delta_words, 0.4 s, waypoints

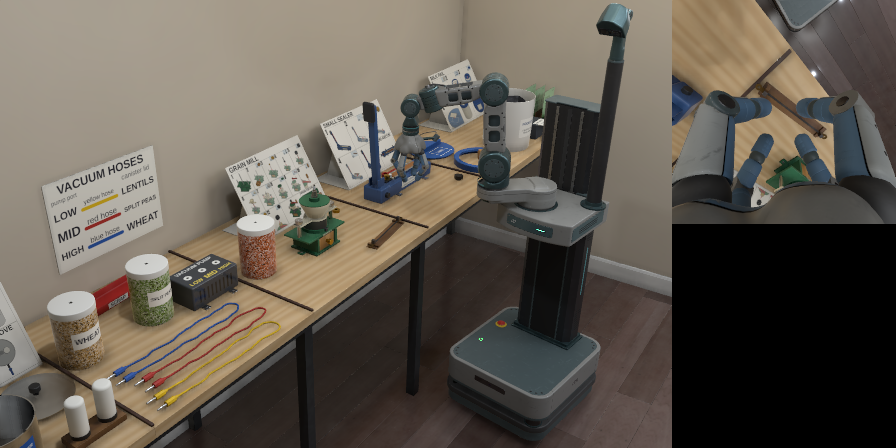R 254 1060 2506, 0 100 0, -55 0 -83, 46, tips 0 -33 158, 33 0 157, 0 33 157, -32 0 157. Base. Camera 1280, -1 45 89, 100 1 0

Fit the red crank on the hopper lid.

R down 1 tipaway 0 open 1t500500500i501500500m500501500r500500500 B511500459
